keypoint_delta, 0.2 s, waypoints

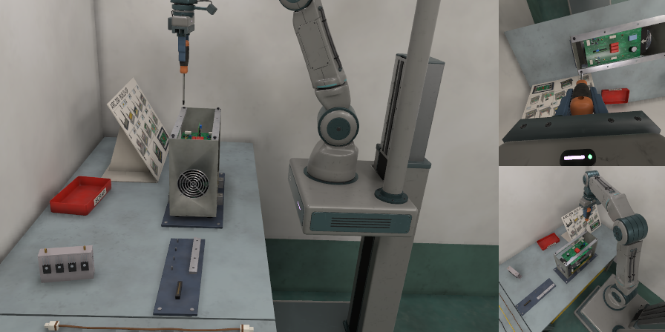R -192 224 1427, 0 100 0, -8 0 -100, 31. Base. Camera 639, 2 38 93, 100 -6 0

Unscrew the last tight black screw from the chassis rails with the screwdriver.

R502509501498499491500499510 B500500499
